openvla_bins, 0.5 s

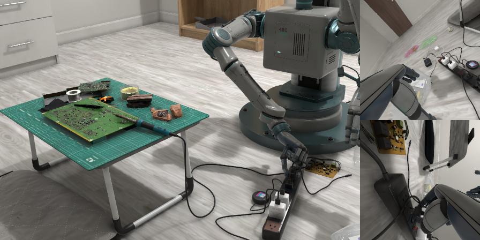R 371 175 1382, -28 92 -29, 88 13 -45, 3, tips 14 31 123, 15 65 123, 7 33 70, -8 28 63, -17 31 56. L 503 38 1212, 5 91 42, 51 -38 77, 93, tips 15 10 122, 21 -103 119, 4 -105 123, -13 -106 119, -28 -102 98. Camera 821, -5 -91 -42

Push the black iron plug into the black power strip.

128 131 129 128 128 128 0 128 130 127 128 126 128 128 128 128 128 128 128 128 128 128 128 128 128 128 128 128 255 128 128 128 128 128 128 128 128 128 128 128 128 128 128 128
